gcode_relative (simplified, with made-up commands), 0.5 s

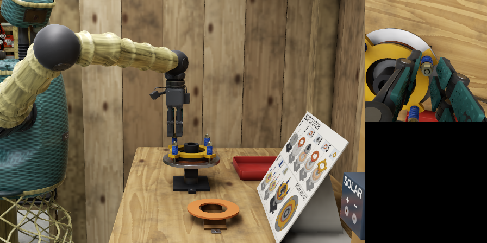R 644 -128 177, 0 0 -100, -10 100 0, 25. Base. Camera 881 -1688 512, -13 97 -19, 99 14 1

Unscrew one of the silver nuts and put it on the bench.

G91 G1 X-0.6 Y0.3 Z-0.2 A0.0 B0.2 C-57.0 S24.8
